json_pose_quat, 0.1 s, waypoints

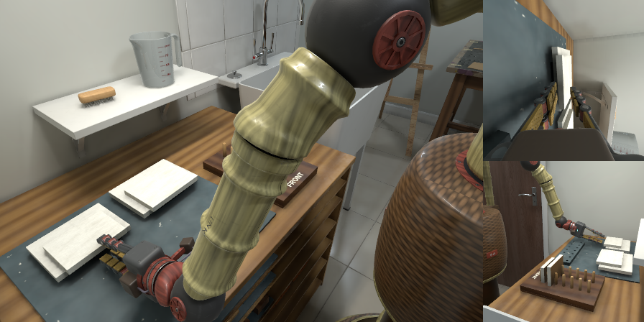R 542 545 801, 94 20 -29, 29 6 96, 30. Base. Camera 42 613 1310, 62 -55 -56, -67 -75 -1
{"arm": {"position": [0.542, 0.545, 0.801], "rotation": [0.376, 0.506, 0.625, 0.460], "gripper": 0.030}, "base": [0.000, 0.000, 0.000]}

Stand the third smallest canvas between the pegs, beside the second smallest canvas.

{"arm": {"position": [0.565, 0.550, 0.792], "rotation": [0.375, 0.508, 0.625, 0.459]}, "base": [0.000, -0.001, 0.000]}
